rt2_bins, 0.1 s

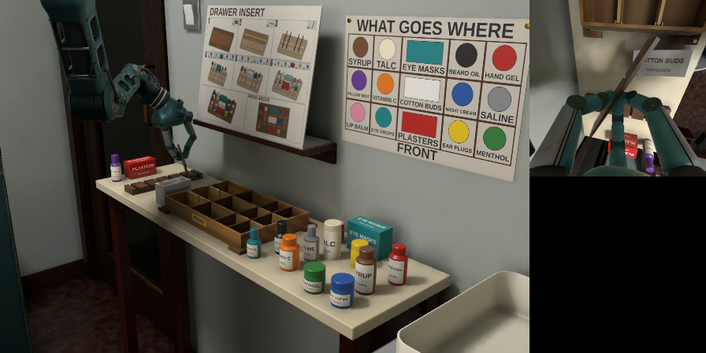R 376 302 926, 19 0 -98, -96 21 -19, 0, tips 0 -13 152, 6 3 151, -6 3 152. Base. Camera -54 -1131 1335, 41 86 -31, 90 -44 -1

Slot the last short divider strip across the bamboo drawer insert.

0 130 118 128 131 132 115 226 128 128 128 128 128 128 128 128 128 128 128 128
